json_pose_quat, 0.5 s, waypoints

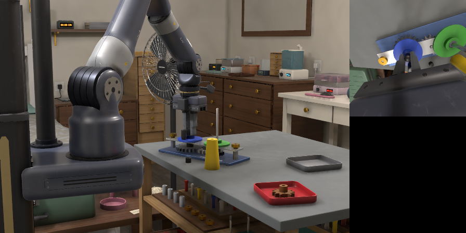R 415 278 77, 1 0 -100, 51 -86 0, 17. Base. Camera -138 -1289 389, 30 94 -16, 95 -30 -1
{"arm": {"position": [0.415, 0.278, 0.077], "rotation": [0.001, 0.964, 0.264, 0.005], "gripper": 0.017}, "base": [0.000, 0.000, 0.000]}

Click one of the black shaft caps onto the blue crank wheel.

{"arm": {"position": [0.415, 0.278, 0.078], "rotation": [0.000, 0.965, 0.264, 0.004], "gripper": 0.032}}
